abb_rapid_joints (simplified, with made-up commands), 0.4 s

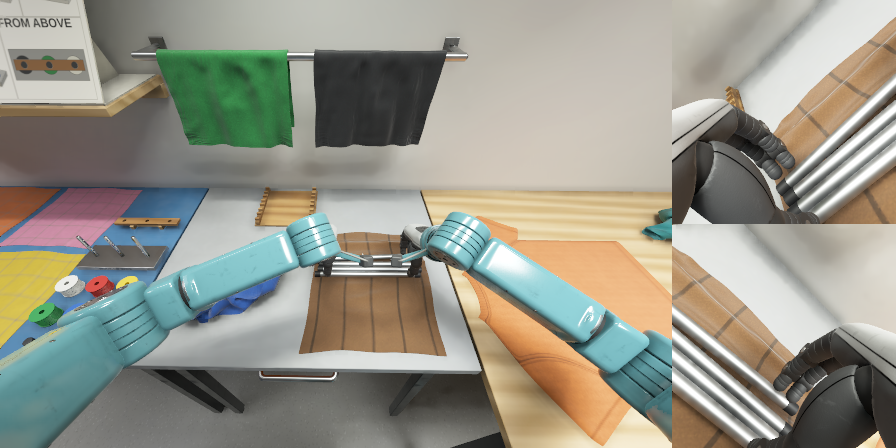R joints 49 35 -51 110 22 -83 53, 547 -168 803, 2 0 -100, 100 0 2, 46, tips 15 16 124, 21 77 125, 4 77 125. L joints 62 14 -68 96 18 -88 67, 548 19 801, 2 0 -100, -100 1 -2, 43, tips 15 -18 124, 21 -76 125, 4 -76 125. Torso joints 234. Base. Head 0 45. Camera 180 0 1290, 71 0 -71, 0 -100 0
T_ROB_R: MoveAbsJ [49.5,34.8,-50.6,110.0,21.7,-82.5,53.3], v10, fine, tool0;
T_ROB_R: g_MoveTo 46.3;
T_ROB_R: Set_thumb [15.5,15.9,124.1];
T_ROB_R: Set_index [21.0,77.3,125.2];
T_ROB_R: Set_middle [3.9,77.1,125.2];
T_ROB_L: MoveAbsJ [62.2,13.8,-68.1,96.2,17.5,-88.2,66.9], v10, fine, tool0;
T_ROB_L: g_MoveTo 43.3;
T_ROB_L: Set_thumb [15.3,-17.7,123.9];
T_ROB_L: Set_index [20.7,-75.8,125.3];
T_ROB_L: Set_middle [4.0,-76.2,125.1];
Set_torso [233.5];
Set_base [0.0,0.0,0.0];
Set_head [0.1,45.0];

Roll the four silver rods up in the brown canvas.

T_ROB_R: MoveAbsJ [54.1,32.2,-51.5,101.3,23.8,-78.9,50.5], v100, fine, tool0;
T_ROB_R: g_MoveTo 44.5;
T_ROB_R: Set_thumb [15.6,17.2,124.3];
T_ROB_R: Set_index [21.0,76.6,125.2];
T_ROB_R: Set_middle [4.0,77.2,125.2];
T_ROB_L: MoveAbsJ [64.8,11.7,-66.8,87.6,19.2,-83.3,63.4], v100, fine, tool0;
T_ROB_L: g_MoveTo 45.2;
T_ROB_L: Set_thumb [15.4,-16.5,124.0];
T_ROB_L: Set_index [20.7,-76.7,125.0];
T_ROB_L: Set_middle [4.0,-76.7,125.8];
Set_base [-0.1,0.0,0.0];
Set_head [0.1,44.9];
